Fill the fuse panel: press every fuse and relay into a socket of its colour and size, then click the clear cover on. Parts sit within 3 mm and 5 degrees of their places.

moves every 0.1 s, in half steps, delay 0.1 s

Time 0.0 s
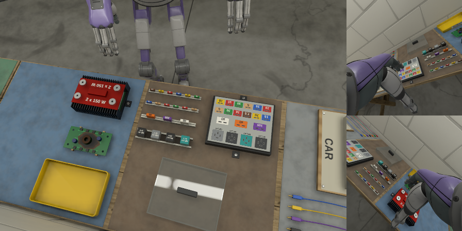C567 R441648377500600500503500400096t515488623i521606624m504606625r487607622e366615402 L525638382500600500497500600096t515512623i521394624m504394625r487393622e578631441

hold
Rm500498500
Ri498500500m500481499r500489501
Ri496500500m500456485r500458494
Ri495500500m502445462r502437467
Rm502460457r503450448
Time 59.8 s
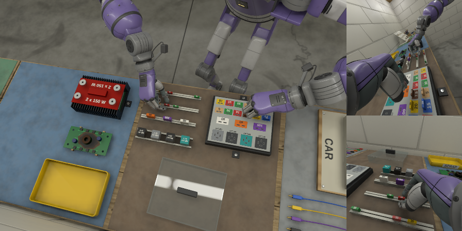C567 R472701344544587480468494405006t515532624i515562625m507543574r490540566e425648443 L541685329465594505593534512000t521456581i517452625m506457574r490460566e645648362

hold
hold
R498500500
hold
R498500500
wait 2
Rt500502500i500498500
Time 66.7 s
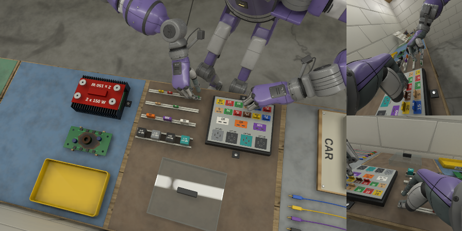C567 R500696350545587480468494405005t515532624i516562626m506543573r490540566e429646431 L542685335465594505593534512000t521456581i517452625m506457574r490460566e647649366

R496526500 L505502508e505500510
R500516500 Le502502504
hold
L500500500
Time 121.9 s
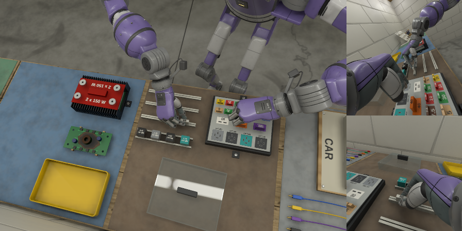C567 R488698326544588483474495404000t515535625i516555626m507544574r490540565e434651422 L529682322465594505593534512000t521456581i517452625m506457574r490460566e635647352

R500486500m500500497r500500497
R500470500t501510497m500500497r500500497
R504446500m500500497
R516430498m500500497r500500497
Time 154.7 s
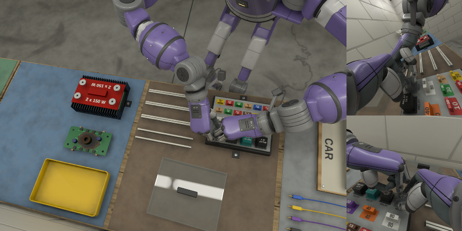C567 R515692313545588487475499403013t515528624i515566625m506545563r489543556e451645401 L519688312464593504593535512000t521456581i517452625m506457574r490460566e624648343

R500508498 L500536502
L500536502i499500500
hold
hold
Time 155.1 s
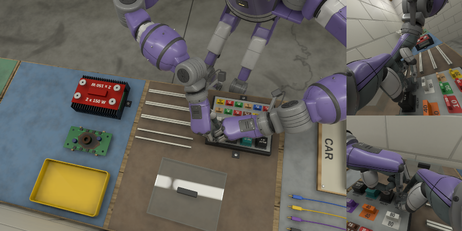C567 R515693313545588487475499403012t514528624i515566625m506545563r489543556e451646401 L519690312463593504593536512000t521456581i517453624m506457574r490460566e624648343

hold
Rt501507498i501492499 L500510500
Rt500502500i500498500 L500496500
R498496498t500499500i500501500 L504482498
R496492500i500502500 L506468497
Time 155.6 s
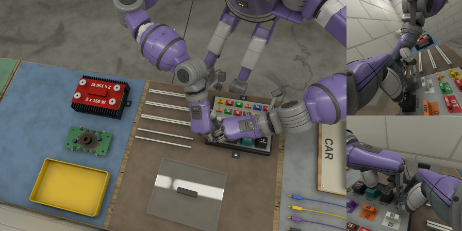C567 R515693313545588487475499403014t514526625i515566625m506545562r489543556e451646401 L519689312465594505593534512000t521456581i517452625m506457574r490460566e624648343

R488480503t500499500i500503500 L501464490
R477468508t500499500i500503500 L490468479500498500500e487482491
R461458526t500494500i500505500m500500502r500499502e469468531 L474476461502490498500
R451456547t500495500i500503500m500499506r500499505 L462486446503480494500
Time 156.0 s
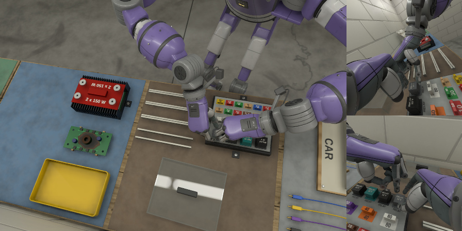C567 R513689313545588487475498403017t514525625i515569625m506545563r489543556e449644403 L519683310465594505593534512000t521456581i517452625m506457574r490460566e623646343

R449464568i500502500m500498507r501497506 L460494448503472492500
R454482581t501499500i500501500m500499507r501498506 L469500455503468490500
R457488591m500500506r500499505 L474498459503466490500
R459494591r500500504 L474498465503466490500
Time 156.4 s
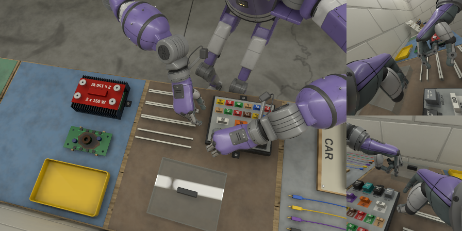C567 R502681327545588486475498403022t514521625i515573625m506543570r490540562e438639416 L512681299470595502591528530000t521456581i517452625m506457574r490460566e614641338

R461494585 L474498467503466490500
R466496578 L476498466505464491500
R474496561 L476500466505464491500
R482498542 L479500468503466490500
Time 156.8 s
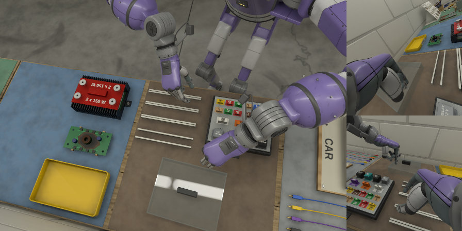C567 R494680345545588486475498403023t515520625i515573625m506543574r490540566e429639433 L506681291477597498582520553000t521456581i517452625m506457574r490460566e605635336

R490500521 L479500468503466490500
R497500506 L477500468503466490500
L477500468503466490500e437478497
Re502492500 L476498466505466491500e434478499
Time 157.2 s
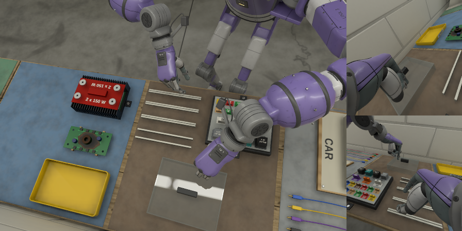C567 R491680351545588487475498403023t515520625i515573625m506543574r490540566e427640439 L501681283486599497565512575000t521456581i517452625m506457574r490460566e591629334

L476500466505466491500
L474500465503466490500
L472504459503466490500
L469504457503466490500
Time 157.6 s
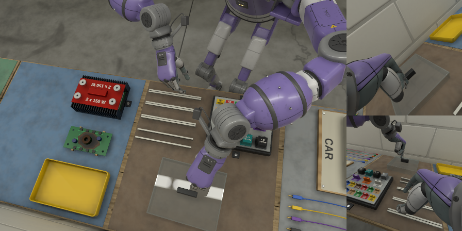C567 R491680351545588487475499403023t515520625i515573625m506543574r490540566e427638439 L497681277493600498547505588000t521456581i517452625m506457574r490460566e579628334

L472508461503472492500
L474508467501480494500
L486506479500490496500
hold
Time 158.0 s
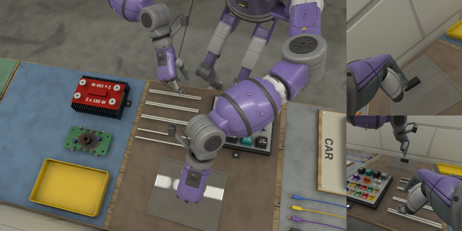C567 R491680351545588487475499403023t515520625i515573625m506543574r490540566e427638439 L491682268500600500528500596000t521456581i517452625m506457574r490460566e558632337

hold
hold
hold
Lt499500508i499491503m500500504
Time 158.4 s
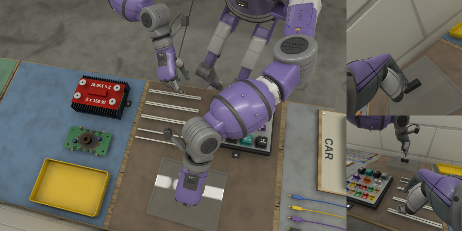C567 R491680351545588487475499403023t515520625i515573625m506543574r490540566e427638439 L491682267500600500527500596000t521456581i517452625m506457574r490460566e558632337

Lt498507527i500477504m499498520
Lt496530542i502458503m499478542
Lt495548534i504453498m500445544
Lt496547515i504468497m501447528
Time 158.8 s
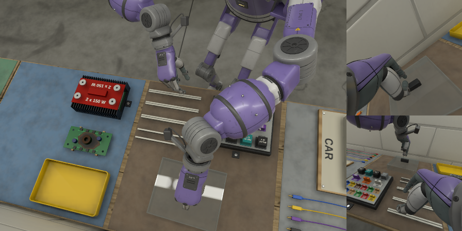C567 R491680351545588487475499403023t515520625i515573625m506543574r490540566e427638439 L491682267500600499527500596044t517483624i519413629m505434618r490460566e558632337

Li504485497m501465507
Lt500512497i504491497m501483499
hold
hold
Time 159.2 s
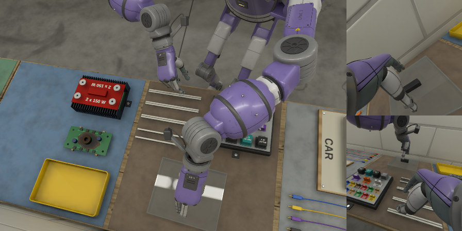C567 R491680351545588487475499403023t515520625i515573625m506543574r490540566e427638439 L491682267500600499527500596096t515511623i523398626m506397625r490460566e558632337

Lt500501500
hold
hold
hold
L500504500t500495501i500503499m500507500
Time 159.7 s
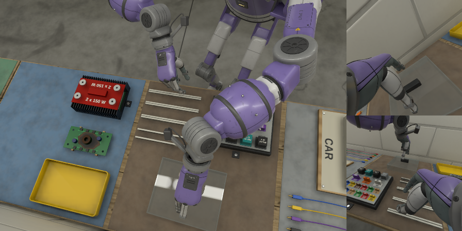C567 R491680351545588487475499403023t515520625i515573625m506543574r490540566e427638439 L491682267500600499527500596096t515512623i524399626m506394625r490460566e558632337

L500508500500498500500t500489501i500508499m500512500
L500512500t500489501i500510500m500513501
L500514500t500487500i500510500m500513500
L500516500t500488500i500513500m500512500
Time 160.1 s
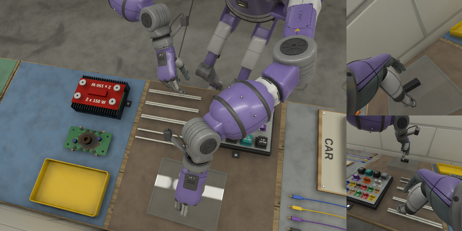C567 R491680351545588487475499403023t515520625i515573625m506543574r490540566e427638439 L491684267500600500526500596079t515501624i524408625m506407625r490460566e558633336

L500516500t500488500i500511500m500512500
L500516500t500488500i500511500m500512500
L500514500t500489500i500512500m500512500
L500512500t500490500i500507500m500510500
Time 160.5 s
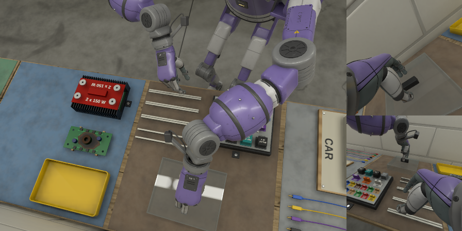C567 R491680351545588487475499403023t515520625i515573625m506543574r490540566e427638439 L491688267500600499526500596048t515486624i523423626m506422625r490460566e558634336

L500512500t500492500i500506500m500505500
L500510500t500497500m500503500
L500508500t499500500i500501500m500501500
L500506500t500491498i500505499m500506499r500500499
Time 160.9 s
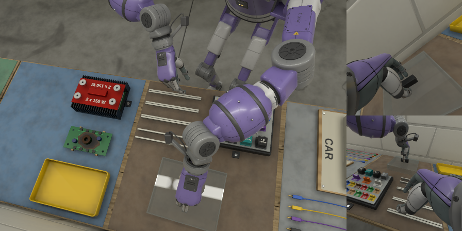C567 R491680351545588487475499403023t515520625i515573625m506543574r490540566e427638439 L491690267500600500526500596032t515477625i523430626m506430625r490460566e558635336

L500506500t500498500i500501500m500501500r500500499
L500506500m500499500r499500500
L500506500i500498500r500500501
hold
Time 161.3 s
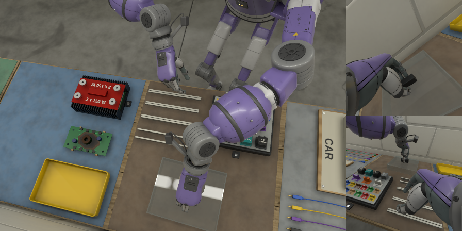C567 R491680351545588487475499403023t515520625i515573625m506543574r490540566e427638439 L491692267500600499526500596029t515475624i523431625m506431625r490460566e558636336

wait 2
Lt500494500i500504500m500505500
hold
Lt500494500i500504500m500505500
Lt500495500i500504500m500505500
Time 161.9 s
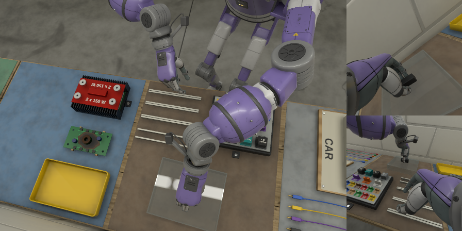C567 R491680351545588487475499403023t515520625i515573625m506543574r490540566e427638439 L491692267500600499526500596022t515471625i524434625m506434625r490460566e558636336

Lt500496500i500504500m500505500
Lt500495500i500504500m500505500
Lt500500499i500505500m500501500
Li500505500
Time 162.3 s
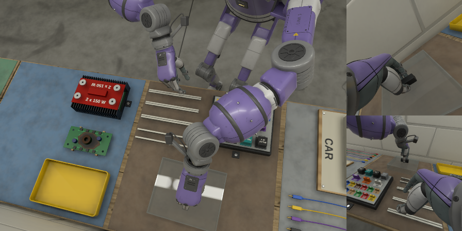C567 R491680351545588487475499403023t515520625i515573625m506543574r490540566e427638439 L491692267500600499526500596014t515467625i524438625m506439626r490460566e558636336

Lt500492498i500502499m500504498r500500499
Lt501484496i499504498m500508497r500500497
Lt502479493i498507497m499510496
Li498508497r500500497
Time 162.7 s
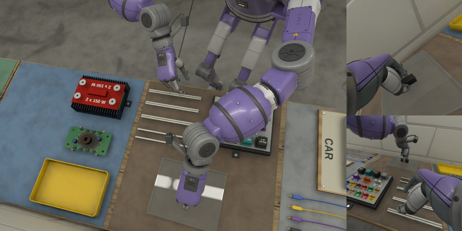C567 R491680351545588487475499403023t515520625i515573625m506543574r490540566e427638439 L491692267500600499526500596012t515466624i524439625m507440625r490460565e558636336

Lr500500497
Lt502482494r500500497
Lr500500497
hold
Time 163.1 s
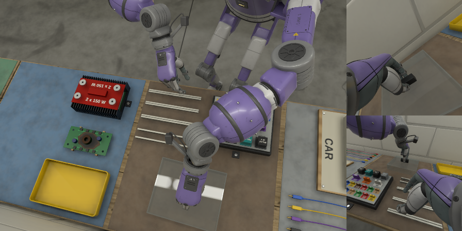C567 R491680351545588487475499403023t515520625i515573625m506543574r490540566e427638439 L491692268500600499526500596011t515465624i523439625m506440625r490460561e558636336

L502494502r500499497
L507484505e508480501
L511466513
L521450526i499509497r500499498
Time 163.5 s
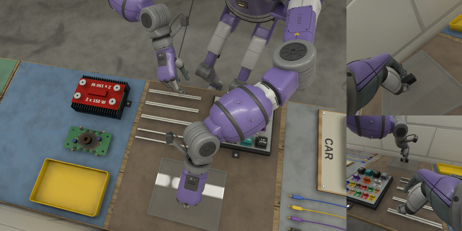C567 R491680351545588487475499403023t515520625i515573625m506543574r490540566e427639439 L491691268500600499526500596011t515465624i523439625m506440625r490459558e559634336

L532438539
L544440554500498500500
L553450565
L560464570502496500500
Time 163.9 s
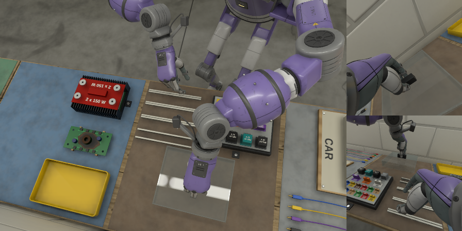C567 R491680351545588487475499403023t515520625i515573625m506543574r490540566e427639439 L499678278500600499526501597011t515465624i523439625m506440626r490458556e576622336

L562476574
L563488578502496500500e585504501
L563496578e583518501
L564500578e577524504
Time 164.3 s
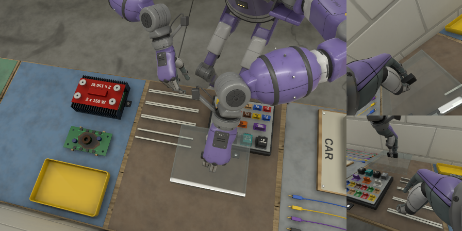C567 R491679351545588487475499403023t515520625i515573625m506543574r490540566e427638439 L512673294500600499523501597011t515465624i523439625m506440626r490458556e594621337

L564502578502498498500e571522509
L564500578e566524511
L562500576e564532511
L562500574e560524516
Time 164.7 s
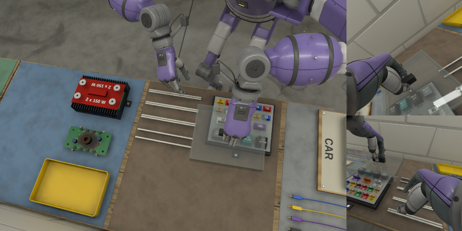C567 R491680351545588487475499403023t515520625i515573625m506543574r490540566e427638439 L524674309500600499522501598011t515465624i523439625m506440626r490458556e606625338

L551506561e548512517
L535512545
L521514524
L509508509
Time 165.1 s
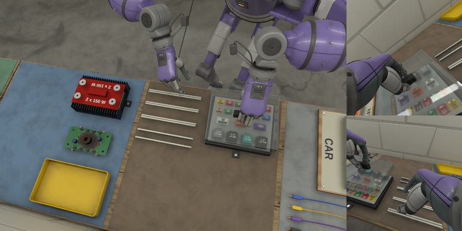C567 R491680351545588487475499403023t515520625i515573625m506543574r490540566e427639439 L535675322500600499522501598011t515465624i523439625m506440626r490458556e617629342

hold
hold
hold
L498502502500504500500
